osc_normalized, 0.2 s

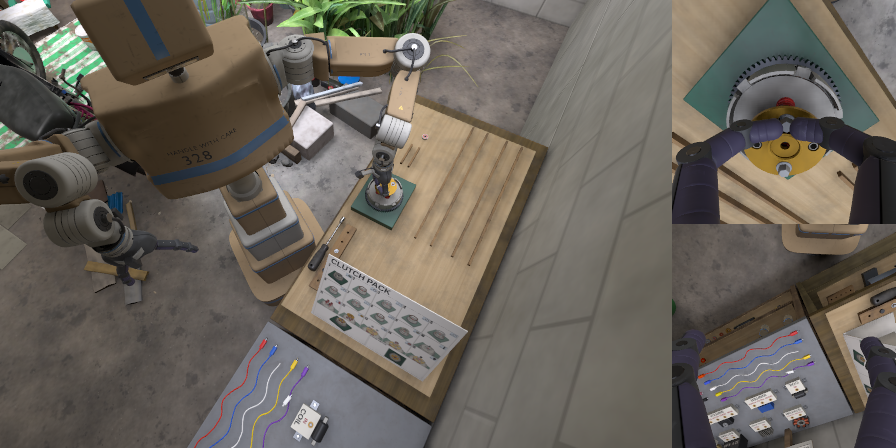R 340 -228 1274, 0 0 -100, 0 100 0, 126, tips 0 -74 146, 0 74 147. L 285 403 956, 0 0 -100, -98 18 0, 4, tips 0 13 130, 0 -8 131. Base. Camera 715 34 1961, -35 16 -92, 49 87 -4

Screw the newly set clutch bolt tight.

[0.000, 0.000, 0.000, 0.000, 0.000, 0.000, -1.00, 0.000, 0.000, 0.000, 0.000, 0.000, 0.000, 0.004, -0.003, -0.001, 0.010, -0.008, -0.667, 1.00, 0.000, -0.007, -0.008, 0.000, 0.014, -0.013, 0.000, 0.000, 0.000]
